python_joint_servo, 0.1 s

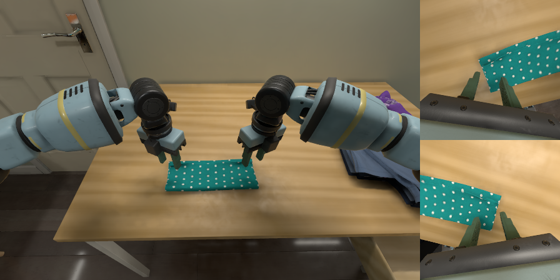R joints 106 30 -81 91 82 -90 32, 537 -123 844, -3 7 -100, 48 -88 -8, 42. L joints 106 29 -83 92 82 -89 35, 530 115 842, -3 -6 -100, -46 -89 7, 42. Torso joints 380. Base. Head 0 47. Camera 204 0 1281, 68 0 -73, 0 -100 0
right.servo_j([1.849, 0.516, -1.422, 1.588, 1.433, -1.562, 0.556])
right.gripper.move(0.042)
left.servo_j([1.858, 0.503, -1.447, 1.609, 1.437, -1.555, 0.614])
left.gripper.move(0.042)
torso.move(0.380)
base.move(0.000, 0.000, 0.000)
head.move(0.000, 0.821)

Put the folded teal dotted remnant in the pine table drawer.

right.servo_j([1.834, 0.528, -1.411, 1.615, 1.419, -1.561, 0.733])
right.gripper.move(0.044)
left.servo_j([1.846, 0.523, -1.441, 1.642, 1.424, -1.541, 0.792])
head.move(-0.001, 0.818)
